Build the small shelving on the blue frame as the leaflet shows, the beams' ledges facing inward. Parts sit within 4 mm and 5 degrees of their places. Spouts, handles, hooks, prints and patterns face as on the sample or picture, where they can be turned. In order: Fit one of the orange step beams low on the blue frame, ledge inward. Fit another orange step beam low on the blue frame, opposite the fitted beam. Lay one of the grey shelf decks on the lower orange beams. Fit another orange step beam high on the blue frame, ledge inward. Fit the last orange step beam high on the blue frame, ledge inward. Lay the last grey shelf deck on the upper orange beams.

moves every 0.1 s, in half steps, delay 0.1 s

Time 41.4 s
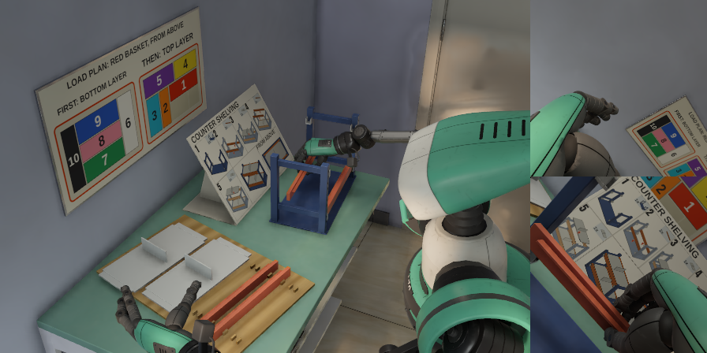C533 R527746644463590524409460511008t516535624i520559625m504556625r488555621l473556610e630689582 L452674431493495600600493507096t515512623i521394624m504394625r487393622l472396602e539738383

R483504508
R485502508
R489502511
R485504510502502501500
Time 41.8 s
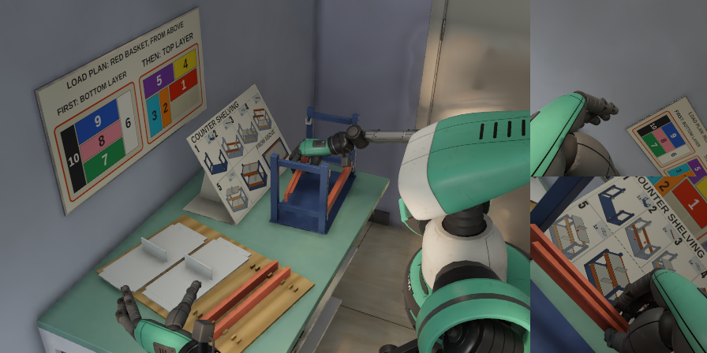C533 R523748646463590523409460511008t515534624i522559625m504556625r488556622l473557610e625691585 L452674431493495600600493507096t515512623i521394624m504394625r487393622l472396602e539738383

R485506508502504501500
R486508505500506500500
R489512501500506500500
R494516500
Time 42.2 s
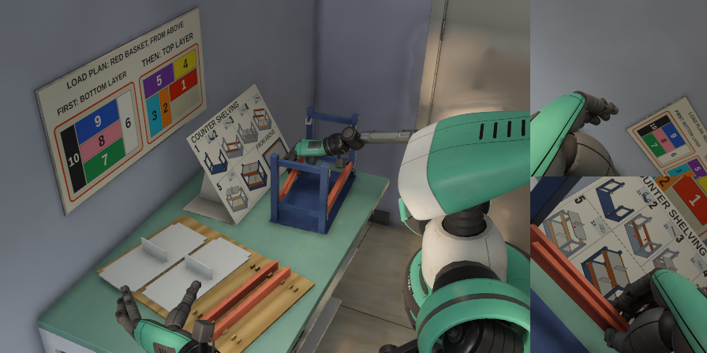C533 R520749647464590525409460513008t515534624i522559625m504556625r488555622l473556610e623691586 L452674431493495600600493507096t515512623i521394624m504394625r487393622l472396602e539738383

R498518499
R502514499
R503512497
R501512498t500508497i499495498r500497499
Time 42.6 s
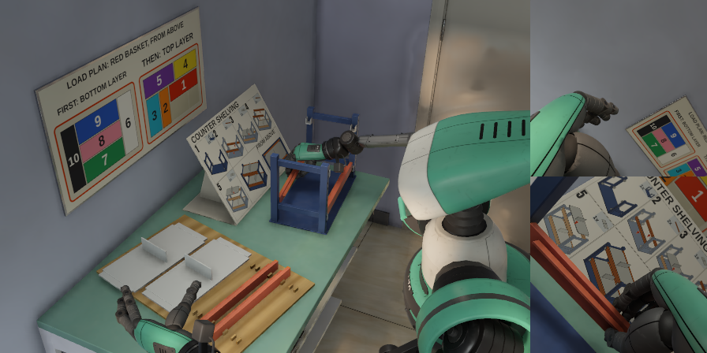C533 R520752647463590525410459514008t515535624i522559625m504557625r488556622l473556610e622692586 L452674430493495600600493507096t515512623i521394624m504394625r487393622l472396602e539738383

R498514501
R498516501
R500516500
Rt502506499r500497499
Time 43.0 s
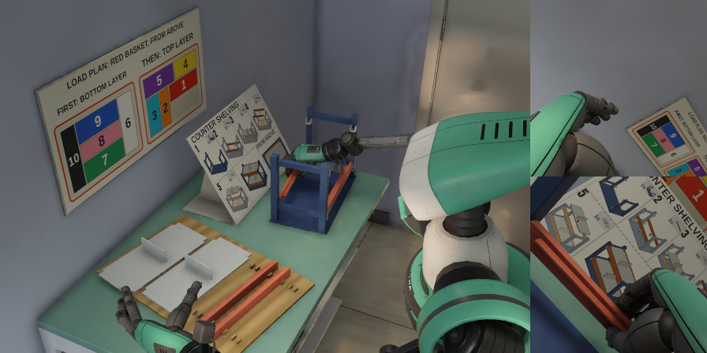C533 R520753647463590525410459514006t514536623i521559624m504556624r487555622l473556610e621693586 L452674430493495600600493507096t515512623i521394624m504394625r487393622l472396602e539738383

R500512500
hold
R500508500
hold
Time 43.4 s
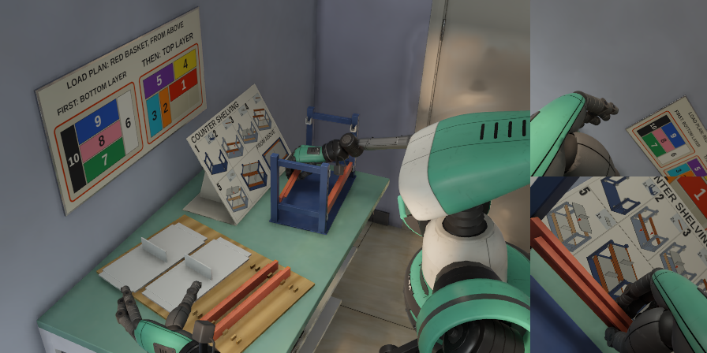C533 R520754647464590525410459514006t515535623i521558624m504556624r487553621l473556610e621693586 L452674430493495600600493507096t515512623i521394624m504394625r487393622l472396602e539738383

R499504502499500498500t501508498i500495498
R498500501498502493500
R495496503496504491500
R496496501495504488500
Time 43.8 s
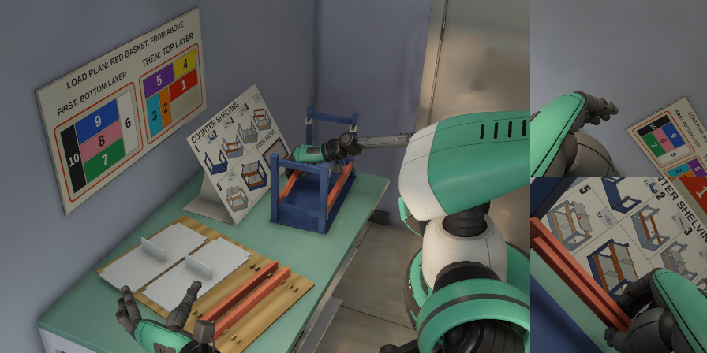C533 R519754647467591525409463516006t515535624i521558624m504555624r487553621l473556610e620690587 L452674430493495600600493507096t515512623i521394624m504394625r487393622l472396602e539738383

R496496501495502488500
R498498499495502488500
R498496499497502489500
R498496499497504487500
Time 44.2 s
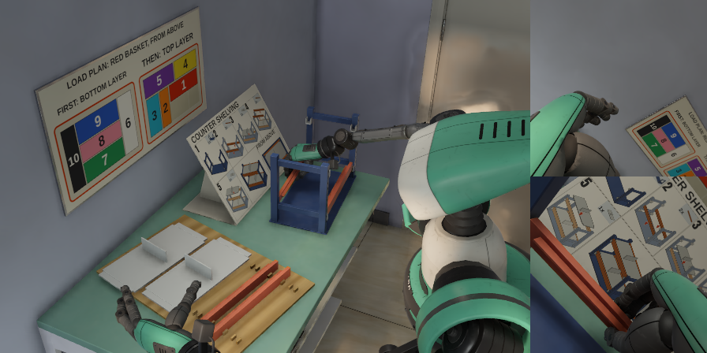C533 R519754648473594522407469518006t516535624i521558624m504555624r487553621l473556610e617686588 L452674431493495600600493507096t515512623i521394624m504394625r487393622l472396602e539738383

R498496499495504486500
R498496499495504488500
R500500500496502491500e487486503
R500504500
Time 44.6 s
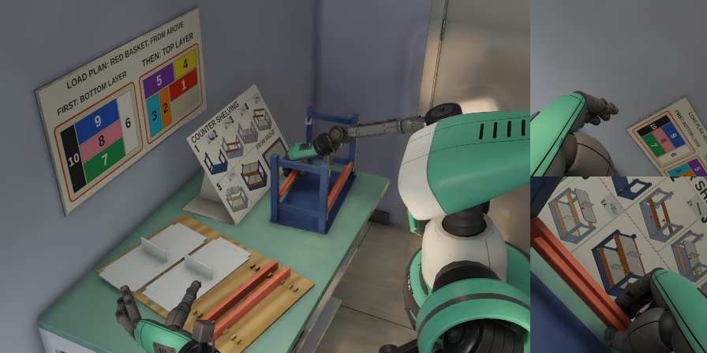C533 R518753647482596520405478521006t516535624i521558624m504555624r487553621l473556610e614682589 L452674431493495600600493507096t515512623i521394624m504394625r487393622l472396602e539738383

R502510499
R502508499
R502508499
R496508501
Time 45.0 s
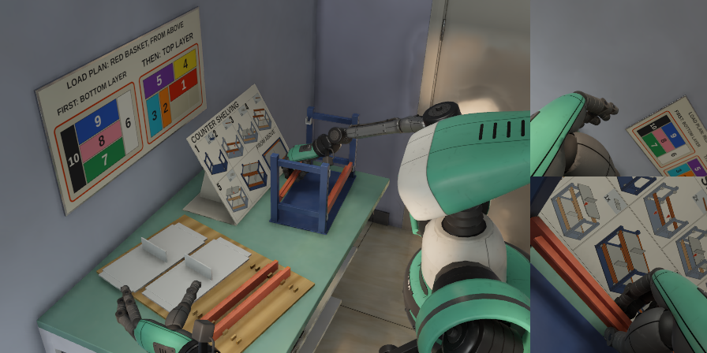C533 R519755647483597519404479521006t516535624i521558624m504556624r487553621l473556610e613681590 L452674431493495600600493507096t515512623i521394624m504394625r487393622l472396602e538738383

R496508501
R498508499
R500504500t500509497i500496499
hold
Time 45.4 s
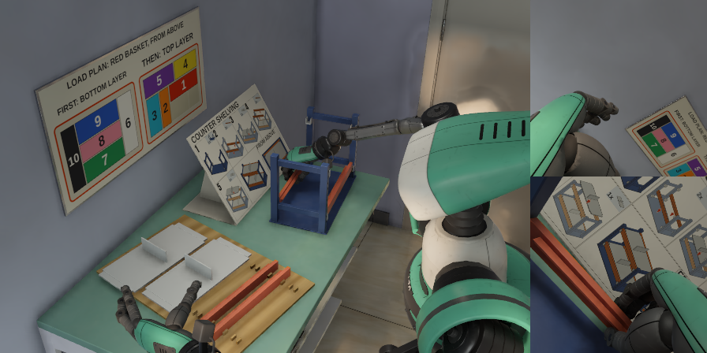C533 R519757647483597519404479521006t516535624i521558624m504555624r487553621l473556610e612682590 L452674431493495600600493507096t515512623i521394624m504394625r487393622l472396602e538738383

hold
R500502500
R500504500501500498500t500506498i499497499m500498499
R500506500t500502500i500499500m500499500r500499500
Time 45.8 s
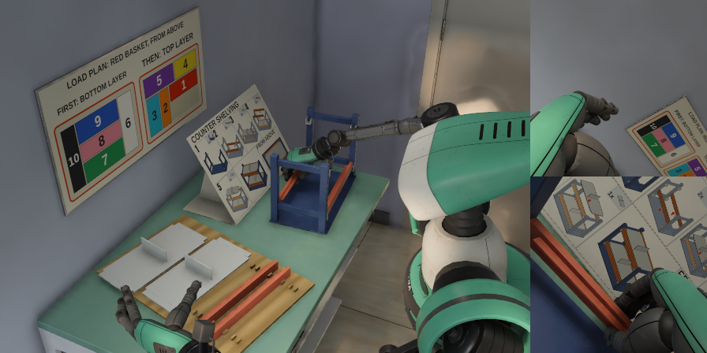C533 R519757647483597519404479521007t515535624i521558624m504555624r487553621l473556610e611682590 L452674431493495600600493507096t515512623i521394624m504394625r487393622l472396602e538738383

Rt500499500i500501500m500501500r500501500
Rt500499500m500502500r500502500l500502500
Rt500498500i500502500m500502500r500503500l500503500
R502502501t500498500i500503500m500503500r500503500l500504500
Rt500494500i500506500m500508500r500507500l500507500
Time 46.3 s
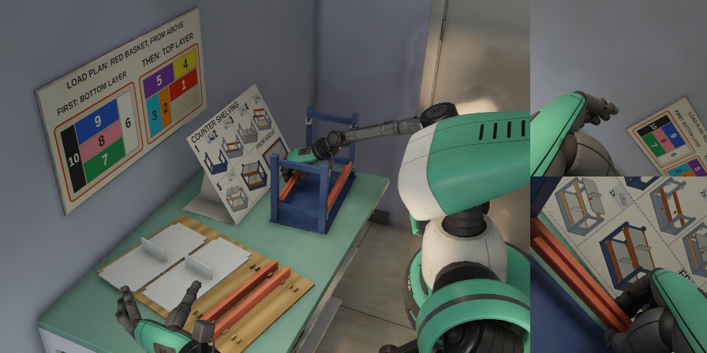C533 R518758647484597520404480521010t515533624i521559624m504557624r487555621l473558610e611682590 L452674430493495600600493507096t515512623i521394624m504394625r487393622l472396602e538738383

Rt500493500i500508501m500510501r500512500l500510500
Rm500509501r500512500l501508500
Rl500507500
Rt500498500i500502500
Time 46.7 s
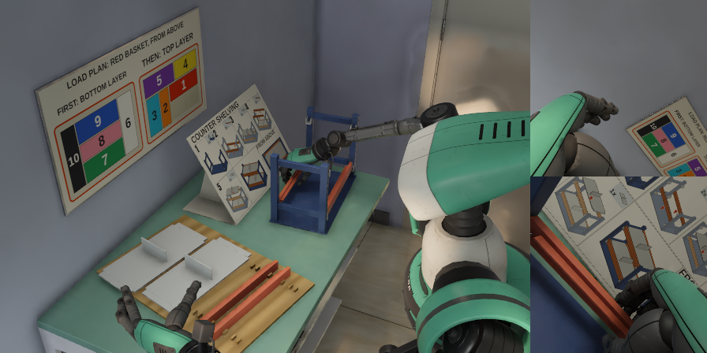C533 R519758647484597520404480521026t515526624i521567625m504567625r487566621l473568610e611682590 L452674431493495600600493507096t515512623i521394624m504394625r487393622l472396602e538738383

R502492499i500501500
R505480495
R505460495
R501442496
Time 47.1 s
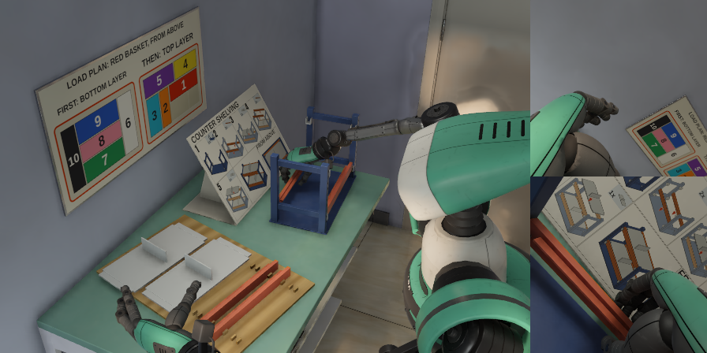C533 R519756647484597520404480521029t515525624i521569625m504569625r487569621l473572610e612681590 L452674431493495600600493507096t515512623i521394624m504394625r487393622l472396602e538738383

R486428492501496498500r500496500l500496500
R467426483502492499500t500504500i500498500m500499500
R447426475502486499500t500502500m500497500r500499500l500498499
R434426470504482499500i500499500m500499500r500499500l500499499
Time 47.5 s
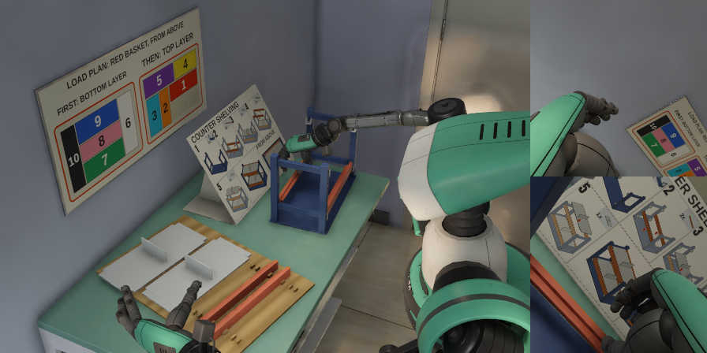C533 R516743645484597520404480518028t515525624i521568625m504569625r487567621l473569610e614678589 L452674431493495600600493507096t515512623i521394624m504394625r487393622l472396602e538738383

R425426463504480499500t500506499i500497500m500498500
R422428458506478502500t500500501i500501500m500499500
R420434450506476502500t500504499i500498499m500498499
R419442439508472502500t500498500i500501500m499500500
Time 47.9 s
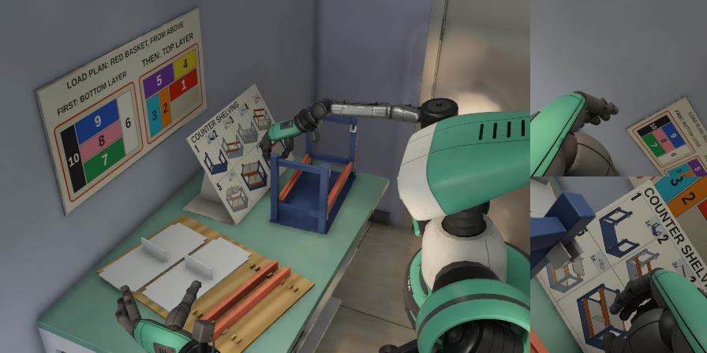C533 R500727637481596520402480502022t515529624i521566625m504566625r487566621l473568609e605680591 L452674431493495600600493507096t515512623i521394624m504394625r487393622l472396602e538738383

R423456425508468500500t500503499i500497500m500499500
R427468416510466501500t500507499i500496500m500498500
R431484409510464503500t501511498i500494499m500497499
R437496402510464503500t500497501i500501500m500501500
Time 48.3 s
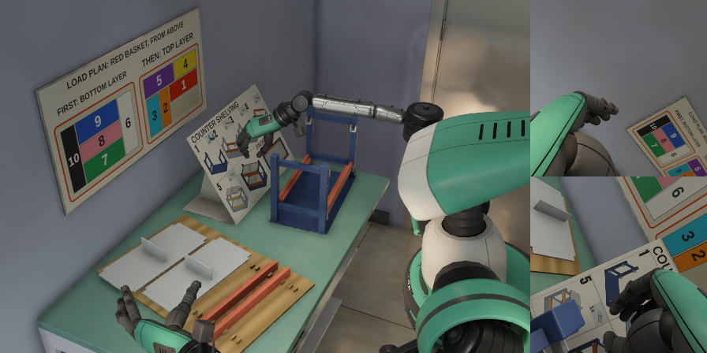C533 R484719622476595522404481480015t515534623i521563625m504564625r487566621l473568609e596683592 L452674431493495600600493507096t515512623i521394624m504394625r487393622l472396602e538738383

R443504398510464503500i500503501
R447510397512464501500m500502501
R451516396512464501500
R454520394512464501500
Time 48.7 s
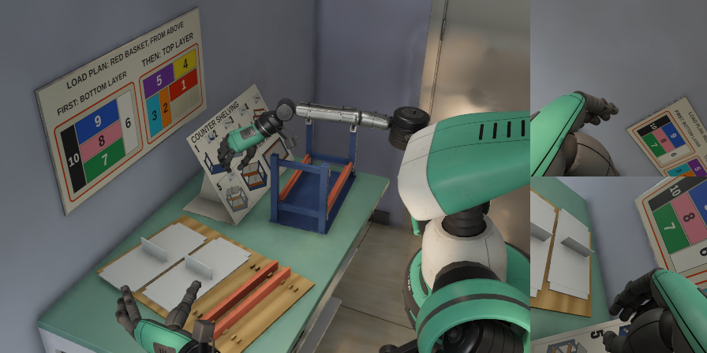C533 R473720604471593522411482458020t515530624i521565625m504566625r487566621l473568609e589686592 L452674431493495600600493507096t515512623i521394624m504394625r487393622l472396602e538738383

R458524394512466501500t500499500
R463528393511468499500
R466534394511470497500
R468538394511470497500e450518487
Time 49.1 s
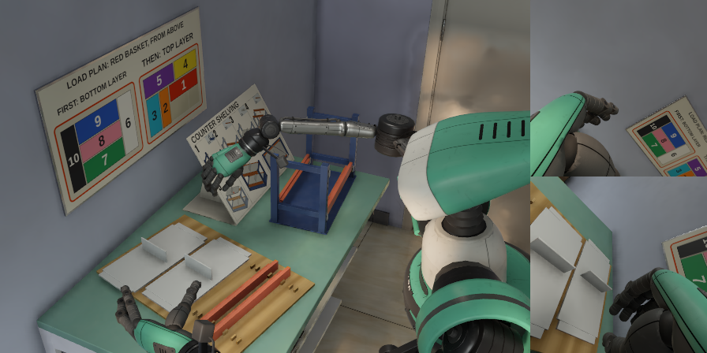C533 R463726580466591522425488435022t515529624i521565626m504566625r487566621l473568609e577691591 L452674431493495600600493507096t515512623i521394624m504394625r487393622l472396602e538738383

R470542395511472497500e446516484
R472542397509474498500e445518481
R474552404509476496500e446524477
R477558417507480498500e450526476
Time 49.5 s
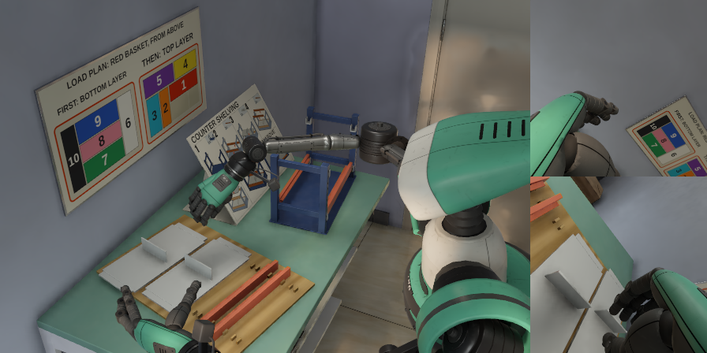C533 R457733561464591522437494422022t515528624i521565626m504566625r487566621l473568609e569694588 L452674431493495600600493507096t515512623i521394624m504394625r487393622l472396602e538738383

R483558440505486497500e464522480
R490550466502492499500
R495532486
R499514496
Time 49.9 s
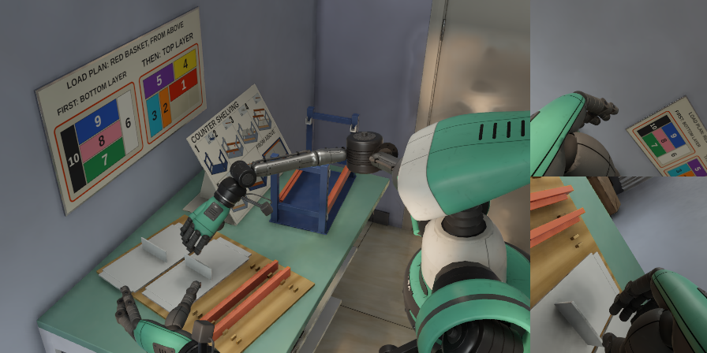C533 R453745548464590522446499416022t515528624i521565626m504566625r487566621l473568609e561698584 L452674430493495600600493507096t515512623i521394624m504394625r487393622l472396602e538738383

hold
hold
R497512505
R492528508
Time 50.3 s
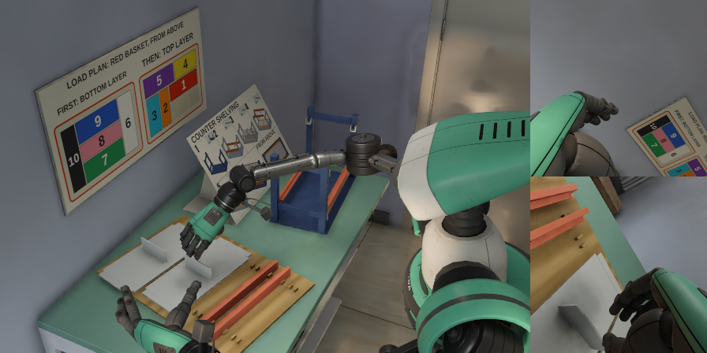C533 R453747548463590522446499416022t515528624i521565626m504566625r487566621l473568609e561699584 L452674430493495600600493507096t515512623i521394624m504394625r487393622l472396602e538738383

R489540510
R490542508
R494540507502498501500
R499538502t500502500i500497500m500497500r500498500l500498500
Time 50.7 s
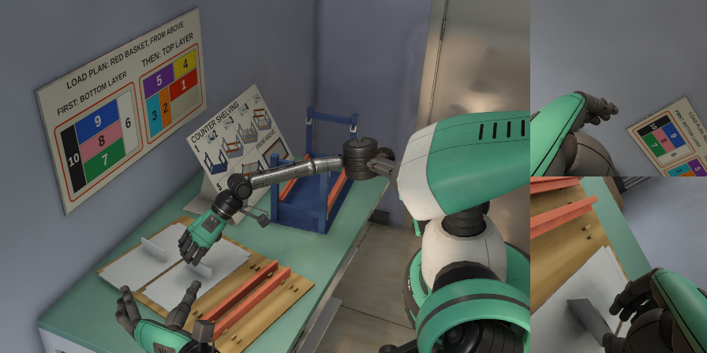C533 R451755550463590522446499416022t515528624i521565626m504566625r487566621l473568609e559701582 L452674431493495600600493507096t515512623i521394624m504394625r487393622l472396602e538738383

R501532498t500504500i500494500m500495500r500496500l500496500
R500526500t500504500i500494500m500495500r500496500l500496500
R500516500t500504500i500494500m500495500r500496500l500496500
R500508500t500504500i500494500m500495500r500496500l500496500
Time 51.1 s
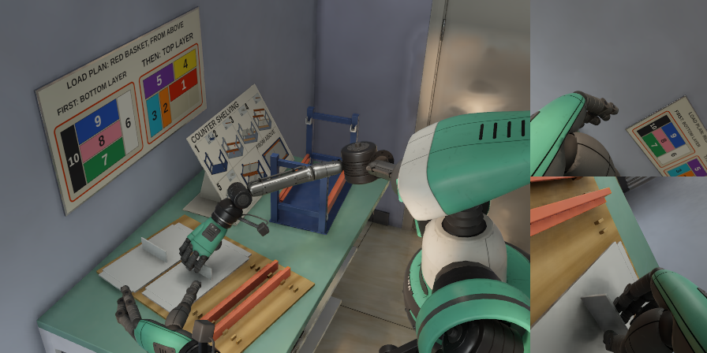C533 R451761550463590523447500415012t515533624i521559626m504560626r487561621l472563609e559704581 L452674431493495600600493507096t515512623i521394624m504394625r487393622l472396602e538738383

R500502500i500494500m500494500r500496500l500496500
R502502501t500504500i500493499m500494499r500496500l500496500
R502502501t500504500i500499499m500494499r500496500l500496500
Rt500502500m500496500r500495500l500496500
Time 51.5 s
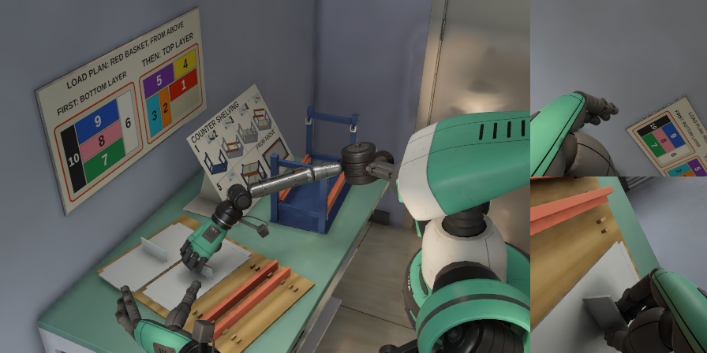C533 R451762550463590523447499415003t515536624i521553626m504554625r487557621l472559609e559704581 L452674430493495600600493507096t515512623i521394624m504394625r487393622l472396602e538738383

R500502500t500506498i499495499m500500499r500491500l500492500
R500502500t501512495i499490497m500499498
Rt502517493i499487495m500497497
Rr501497499
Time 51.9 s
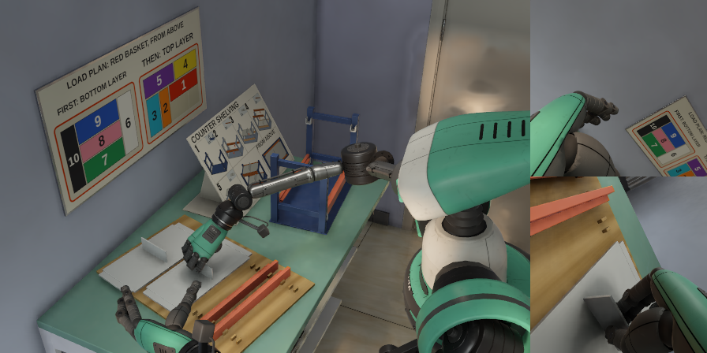C533 R451762550463590523447500415000t515538624i521553626m504552624r487549622l472551609e559704581 L452674431493495600600493507096t515512623i521394624m504394625r487393622l472396602e538738383

Ri499489496m501497499r501497499l500499500
hold
R500498500
R500488500
R500472500
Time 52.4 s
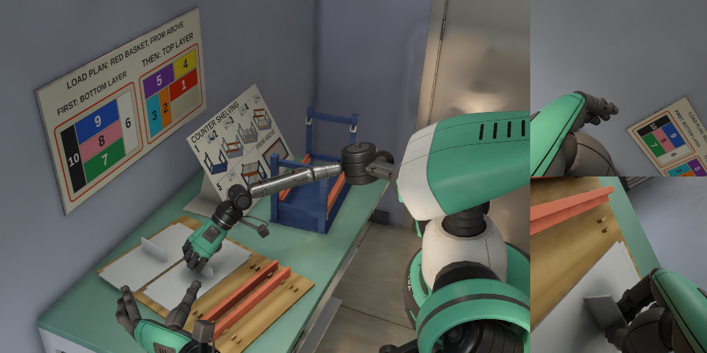C533 R451762550463590523447500415000t516538624i521553626m505552624r487549622l472550609e559704581 L452674431493495600600493507096t515512623i521394624m504394625r487393622l472396602e538738383

R500448500
R500432500
R501430498
R501444498e498476506
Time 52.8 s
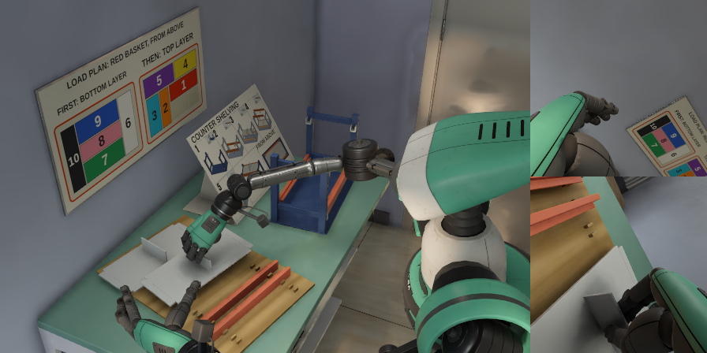C533 R451751550463590522447499415000t516538624i521553626m505551624r487548622l472550609e559701582 L452674431493495600600493507096t515512623i521394624m504394625r487393622l472396602e538738383

R501466498
hold
hold
hold
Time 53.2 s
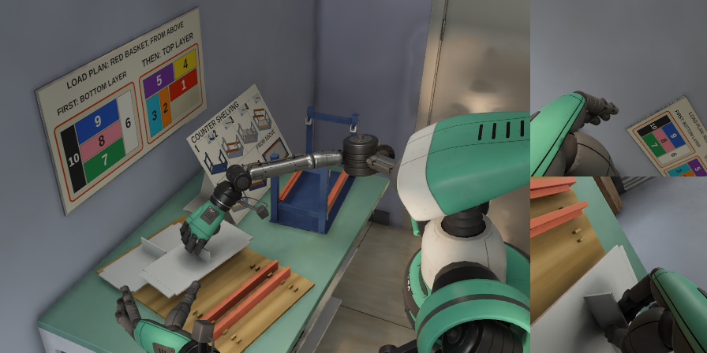C533 R451747550463590522447499415000t516538624i521553626m505551624r487548622l472550609e559699583 L452674431493495600600493507096t515512623i521394624m504394625r487393622l472396602e538738383

R509482506
R517464513499498502500t500516494i499488495m500498499r501497498
R529438524499496502500
R537424531499494502500
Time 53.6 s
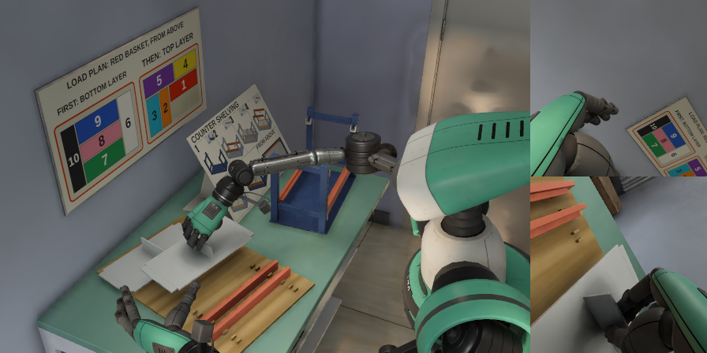C533 R453743551462590522448499415000t516538624i522553626m505551624r488548622l472550609e561698584 L452674431493495600600493507096t515512623i521394624m504394625r487393622l472396602e538738383

R542410538499494502500
R545406541499492502500
R549404542499492502500
R550404545500494500500
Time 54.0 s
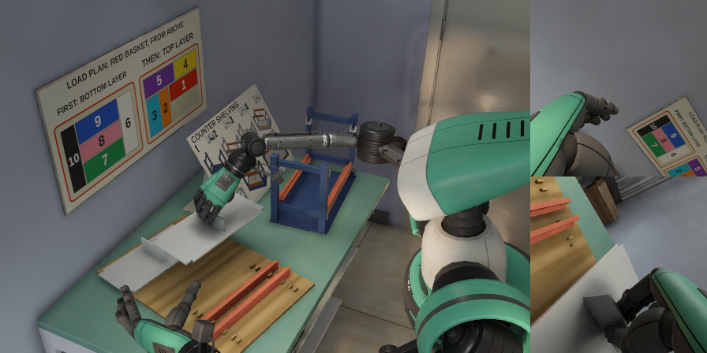C533 R461726559460589520452498412000t516538624i522553626m505551624r488548621l472550609e569693588 L452674431493495600600493507096t515512623i521394624m504394625r487393622l472396602e538738383

R552404545500494500500
R554406547498494499500
R558412553499494502500
R563422558499494502500
